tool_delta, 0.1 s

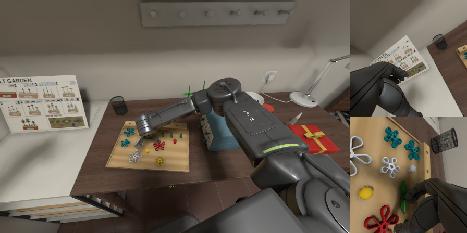R -105 547 378, 42 90 7, -64 24 73, 48, tips 12 9 105, 20 70 105, 5 69 106, -9 33 55, -18 33 50. L -457 237 179, 0 100 0, 36 0 -93, 81, tips 13 10 103, 18 -89 104, 3 -90 105, -11 -90 102, -24 -88 86. Base. Head -21 46. Camera 590, 0 72 70, 100 0 0

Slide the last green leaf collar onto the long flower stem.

R499500498500502504497t500502500i500497500m500497500r500500500l500500500 L500500500500500500500 B500500500
